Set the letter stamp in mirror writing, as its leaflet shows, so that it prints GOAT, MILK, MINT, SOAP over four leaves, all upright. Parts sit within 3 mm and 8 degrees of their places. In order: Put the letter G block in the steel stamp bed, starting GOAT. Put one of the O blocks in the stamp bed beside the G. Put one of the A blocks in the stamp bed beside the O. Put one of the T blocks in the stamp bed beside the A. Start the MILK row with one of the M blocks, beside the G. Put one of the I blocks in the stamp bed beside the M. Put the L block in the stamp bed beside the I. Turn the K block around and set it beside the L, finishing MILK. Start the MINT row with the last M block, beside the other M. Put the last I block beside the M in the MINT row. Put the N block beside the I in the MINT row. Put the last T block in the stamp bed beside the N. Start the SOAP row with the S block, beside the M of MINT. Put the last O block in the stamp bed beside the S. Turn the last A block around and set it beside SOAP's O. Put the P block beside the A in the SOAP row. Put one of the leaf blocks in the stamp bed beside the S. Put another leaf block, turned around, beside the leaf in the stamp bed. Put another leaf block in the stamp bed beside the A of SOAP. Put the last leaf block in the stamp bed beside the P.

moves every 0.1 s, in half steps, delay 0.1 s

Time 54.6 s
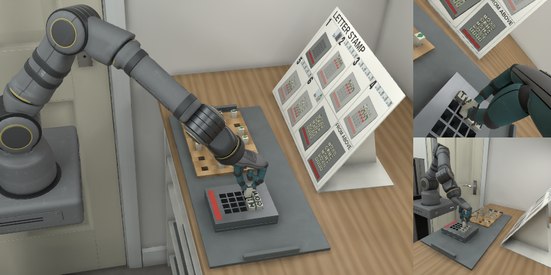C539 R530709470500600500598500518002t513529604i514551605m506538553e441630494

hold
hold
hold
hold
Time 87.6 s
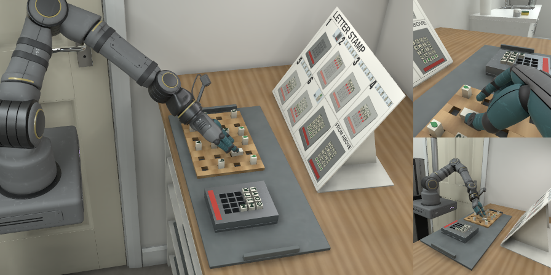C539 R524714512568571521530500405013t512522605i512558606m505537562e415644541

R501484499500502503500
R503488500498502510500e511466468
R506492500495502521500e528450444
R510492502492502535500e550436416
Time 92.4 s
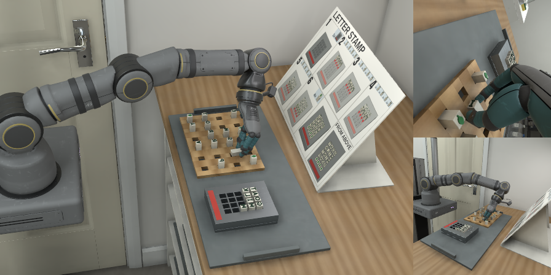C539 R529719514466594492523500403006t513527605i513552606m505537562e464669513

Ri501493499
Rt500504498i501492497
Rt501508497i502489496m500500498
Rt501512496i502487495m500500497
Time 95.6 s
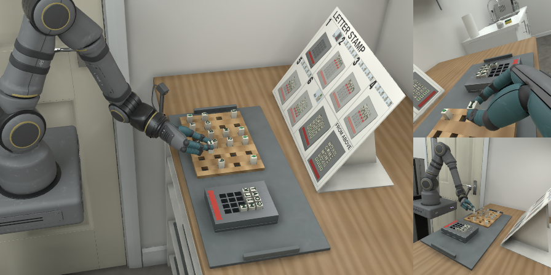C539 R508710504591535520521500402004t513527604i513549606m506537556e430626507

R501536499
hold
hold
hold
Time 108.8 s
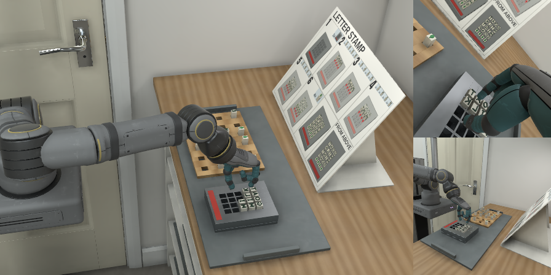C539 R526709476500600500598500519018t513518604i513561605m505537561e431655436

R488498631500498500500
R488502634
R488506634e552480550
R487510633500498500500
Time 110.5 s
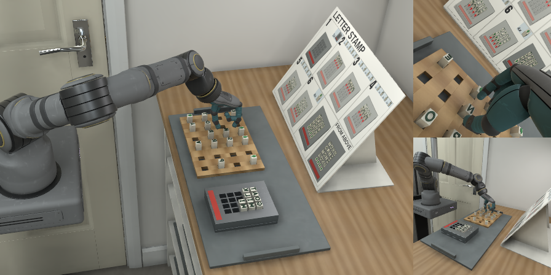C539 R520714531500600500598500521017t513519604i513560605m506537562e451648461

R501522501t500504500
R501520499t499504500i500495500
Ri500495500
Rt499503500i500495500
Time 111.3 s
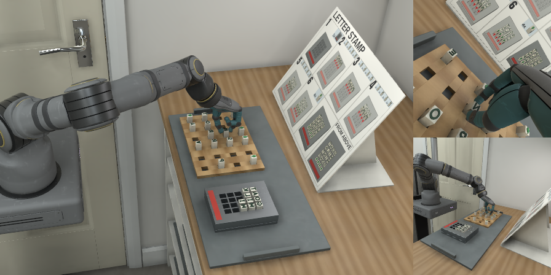C539 R520717531500600500598500521005t512526605i513550606m506537562e453650460

R500486500t501504499i501494498m500500499
R501472499t501509497i501491496m500500497
R502454493t501512496i502490496
R502444482m500500497
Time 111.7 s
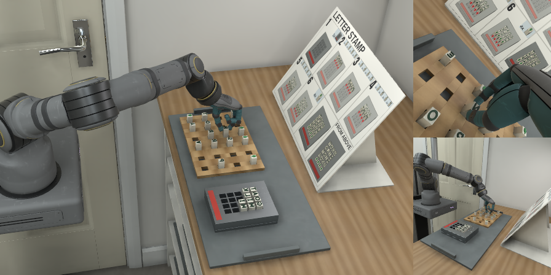C539 R520714531500600500598500521003t513527604i513548605m506537560e452649460

R504448461i502490497m500500497
R507462437
R508474408m500500497
R509480386e449510436
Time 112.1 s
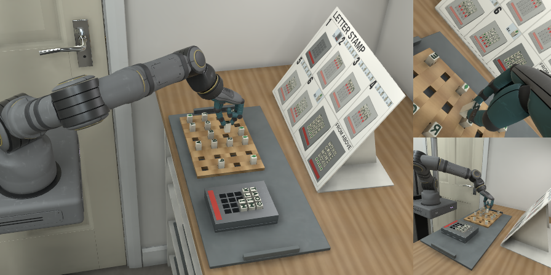C539 R521707523500600500598500521003t513528604i514549606m506537557e447647456

R511484370500502500500e443516430
R512486363t501509498i501489496m500500498
R512490360
R512494360500502500500
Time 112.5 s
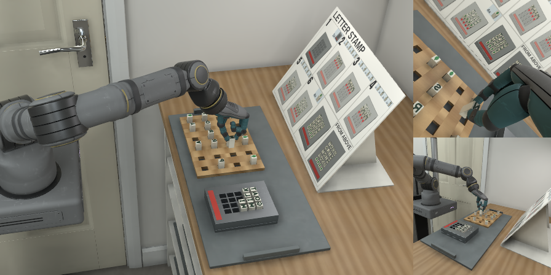C539 R523705503500600500598500520003t513527604i513548605m506537555e438649445

R512498360500502500500t501510497m500501498
R512502363
R510506373500502500500
R510508390
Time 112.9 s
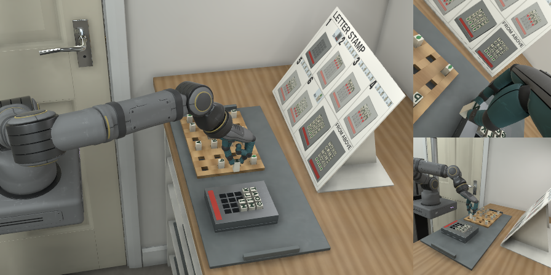C539 R525705482500600500598500519003t513527604i513548605m506538553e431654437

R507508414
R505508441499502501500
R504514466
R502520485
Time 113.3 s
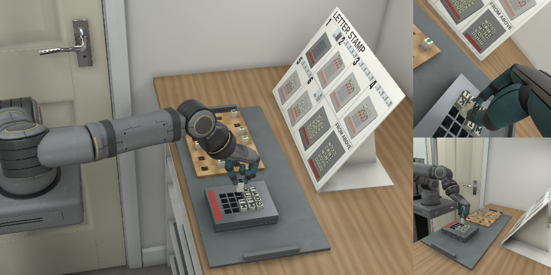C539 R526706470500600500598500519003t513527604i513548605m506538553e428657434

R502518496
R501512499
hold
R500502500
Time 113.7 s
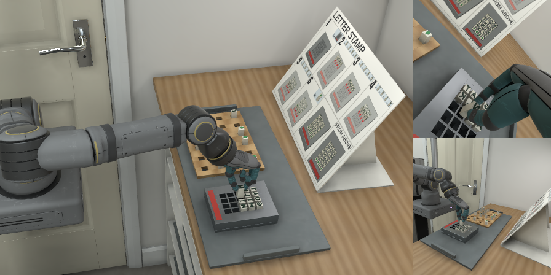C539 R526709469500600500598500518003t513527604i513548605m506538553e428658434

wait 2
R501502501
R501506501
R503512500
R501514499
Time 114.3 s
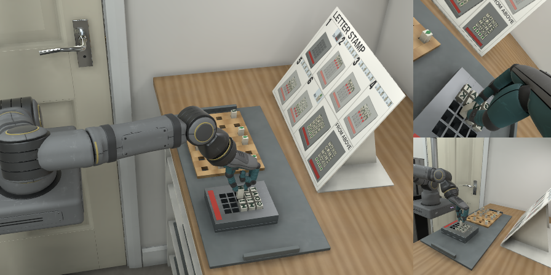C539 R526709469500600500598500518003t513527604i513548605m506538553e428658434

R500514500
R501514501
hold
R501506501
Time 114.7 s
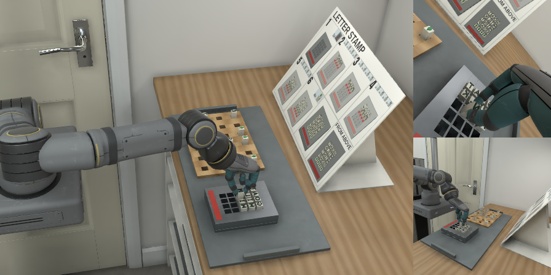C539 R526711469500600500598500518003t513527604i513548605m506538553e429659434

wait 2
R500500500
hold
Rt501508498i501492497
R500502500t500503499i500497499
R500504500t500499500i500501500
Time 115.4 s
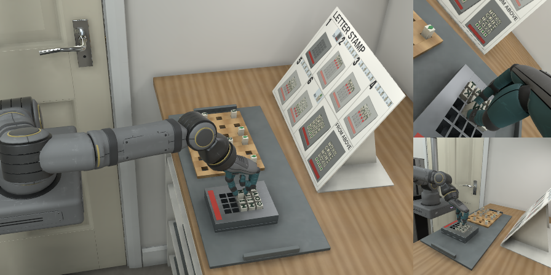C539 R526712469500600500598500518004t513527604i513549605m506538553e429659434

Rt500499500i500501500
Rt500498500i500502500
Rt500498500i500502500
Rt500494500i499508500m500500501
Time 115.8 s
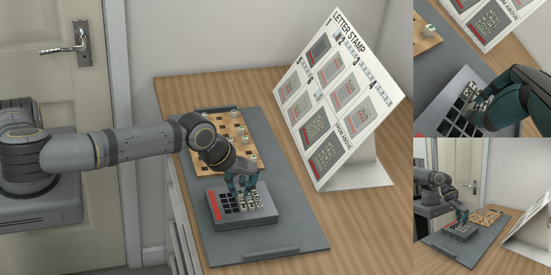C539 R526712469500600500598500518007t512524604i513550605m506538553e428659434

R501490501t500491500i499513500m500501503
R501482504t500494500i499514499m500499506
R496480520m500497505
R491484544i500501500m499498506
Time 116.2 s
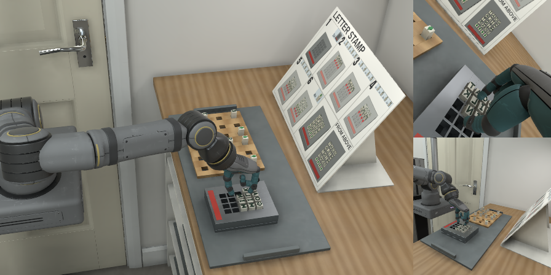C539 R526711470500600500598500518020t512518604i512563605m506537558e428658434

R482488574i500498501e509480513
R476490601i500497501
R471492619500498500500
R470494629m500501501
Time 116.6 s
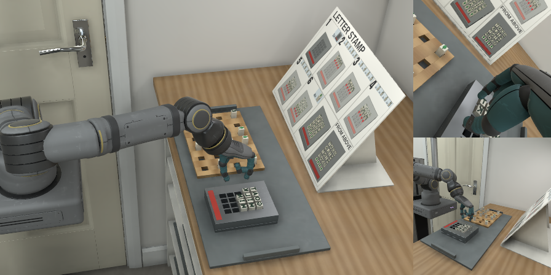C539 R523709483500600500598500518019t512517604i512562606m505536561e430654437

R467496635
R467500637
R467502637501498499500i500499500
R467504637e549476556
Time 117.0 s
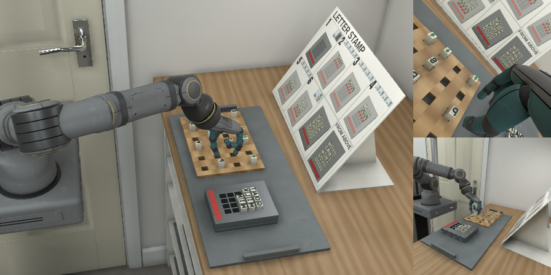C539 R518709501500600499598500519019t512517604i512562606m505537562e434649442

R467508637
R465510636500498500500
R467514637
R467516635501498501500
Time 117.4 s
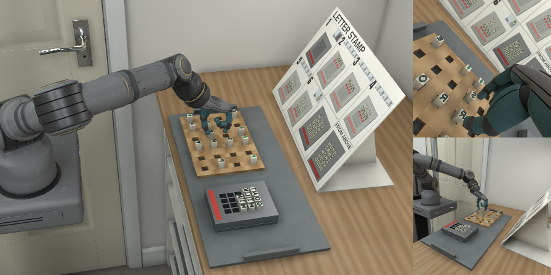C539 R512710525500600499598500520019t512517604i512561606m505537562e444645455

R470516623
R473516609e546504570
R478512583500498500500e535508555
R484510559
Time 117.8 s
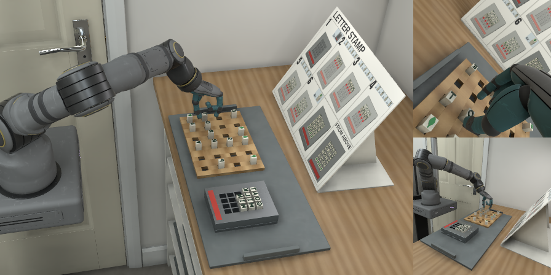C539 R508713543500600500598500521019t512517604i512561606m505537562e452645466

R492504532
hold
hold
hold
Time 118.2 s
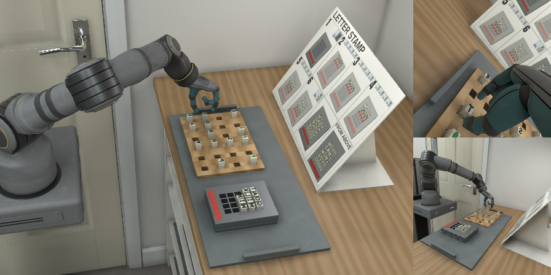C539 R506713548500600500598500521019t512517604i512561606m505537562e453645469

hold
R501510499t500505500i500494500
R503518500
R503522500i500494500
R501518501t500504500i500493500
R500510500t500504500i500494500
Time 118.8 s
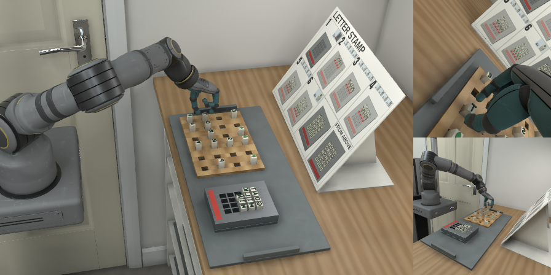C539 R507716548500600500598500521012t512522604i513556606m505537562e454646470

Ri501493500
Rt500504500i501493500
Rt500504500i501493500
Rt500501500i500497499
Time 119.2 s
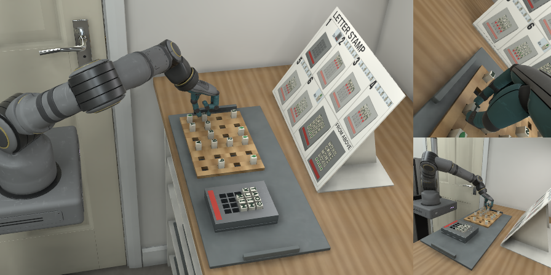C539 R507717548500600500598500521005t512525605i513549606m505537562e454646470

Rt501505498i501493497m500500499
R501488499t501509497i502489495m500500497
R500474497t501513496i502490495
R500454492m500500497
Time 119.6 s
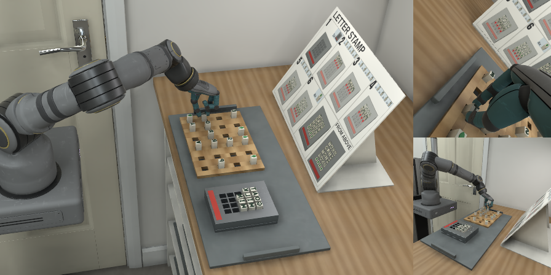C539 R507716548500600500598500521004t513525604i513546606m505537561e454646470

R504442480m500500497
R510448461t502511497
R517462436
R523476407500502500500m500500497e463502434
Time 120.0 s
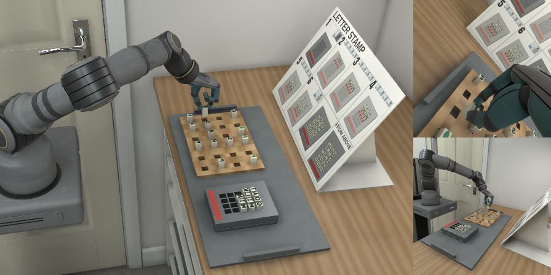C539 R507709544500600500598500521004t512526604i514547605m505537558e450643466

R530482382
R533484365
R535486358m500500498
R534490357500502500500
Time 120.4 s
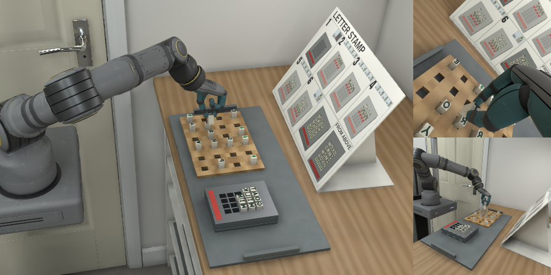C539 R512706527500600500598500521004t513526604i514547605m505537555e442644453

R534492357
R535496358m500501498
R537498357500502500500e456538440
R535502356e461542446
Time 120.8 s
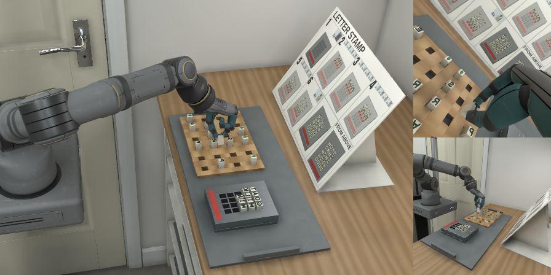C539 R517704505500600500598500520004t513526604i514547605m505538553e434649443

R535504358e466544452
R532506370
R527508385
R520508413500502500500
